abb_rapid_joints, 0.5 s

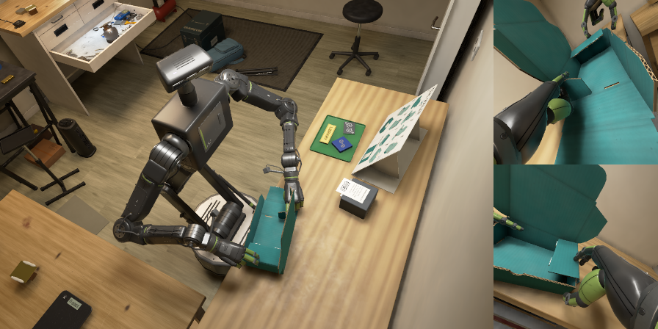R joints -25 49 21 129 50 -50 21, 401 -335 933, 28 23 -93, 96 0 28, 71, tips 15 7 124, 25 93 124, 5 94 125, -10 41 66, -21 39 59. L joints 46 28 -73 100 43 -31 10, 458 -63 860, 18 -33 -93, -47 80 -37, 0, tips 20 -89 77, 35 -144 95, 6 -40 64, -10 -38 58, -22 -38 54. Torso joints 452. Base. Camera 751 -705 2138, -36 49 -79, 87 47 -11
T_ROB_R: MoveAbsJ [-25.2,49.0,21.2,129.1,49.9,-50.2,21.2], vmax, fine, tool0;
T_ROB_R: g_MoveTo 71.3;
T_ROB_R: Set_thumb [14.6,7.1,124.0];
T_ROB_R: Set_index [24.9,93.3,123.9];
T_ROB_R: Set_middle [4.5,93.6,124.9];
T_ROB_R: Set_ring [-9.6,40.5,65.6];
T_ROB_R: Set_little [-21.5,39.2,59.5];
T_ROB_L: MoveAbsJ [45.9,28.4,-72.9,99.7,43.5,-31.4,10.4], vmax, fine, tool0;
T_ROB_L: g_MoveTo 0.0;
T_ROB_L: Set_thumb [19.8,-88.8,77.3];
T_ROB_L: Set_index [35.1,-144.4,95.3];
T_ROB_L: Set_middle [5.7,-40.1,64.2];
T_ROB_L: Set_ring [-10.4,-37.7,58.4];
T_ROB_L: Set_little [-22.1,-37.8,54.4];
Set_torso [451.7];
Set_base [0.0,0.0,0.0];

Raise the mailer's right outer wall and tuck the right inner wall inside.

T_ROB_R: MoveAbsJ [-22.0,50.6,18.5,127.4,50.5,-50.7,21.2], vmax, fine, tool0;
T_ROB_R: g_MoveTo 71.8;
T_ROB_R: Set_thumb [14.4,6.8,124.3];
T_ROB_R: Set_index [24.9,93.2,123.9];
T_ROB_R: Set_middle [5.5,93.6,124.8];
T_ROB_R: Set_little [-21.7,39.8,58.9];
T_ROB_L: MoveAbsJ [46.1,28.0,-73.4,98.8,43.5,-32.3,10.3], vmax, fine, tool0;
T_ROB_L: Set_thumb [19.2,-89.4,76.8];
T_ROB_L: Set_index [34.6,-139.6,101.5];
T_ROB_L: Set_middle [5.5,-40.0,64.0];
T_ROB_L: Set_ring [-10.4,-37.8,58.2];
T_ROB_L: Set_little [-21.9,-37.8,54.4];
